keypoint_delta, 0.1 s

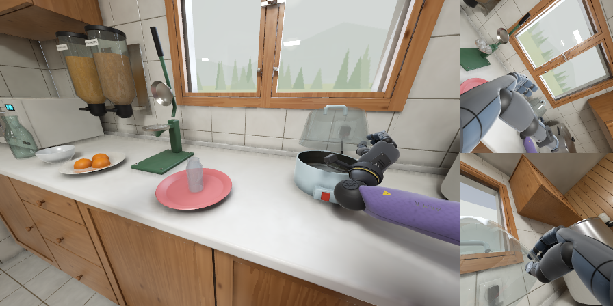R 406 132 438, 41 -3 91, 64 -70 -31, 6, tips 20 28 105, 26 50 108, 7 50 107. L -168 -174 166, 99 -9 11, 9 -25 -96, 83, tips 17 11 104, 26 -92 107, 7 -92 107. Camera 318, 0 35 94, 100 0 0

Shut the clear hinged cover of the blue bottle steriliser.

R498502499487513505510489495t499488500i500514498m500512499 L500500500
